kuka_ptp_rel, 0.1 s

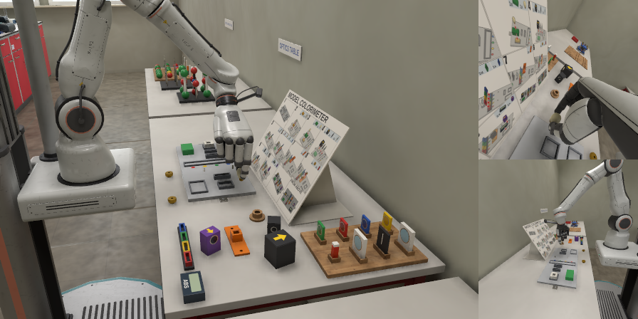R joints -11 12 125 -64 70 110, 498 -56 85, 1 -2 -100, 1 -100 2, 10, tips 22 45 176, 22 88 178, 9 63 90, -14 60 79, -31 59 72. Torso joints 471. Base. Camera 248 -1117 592, 21 89 -40, 97 -23 -1

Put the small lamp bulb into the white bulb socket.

PTP_REL {A1 -2.97, A2 -0.35, A3 0.32, A4 0.31, A5 0.15, A6 0.12}
GRIP(0.0)
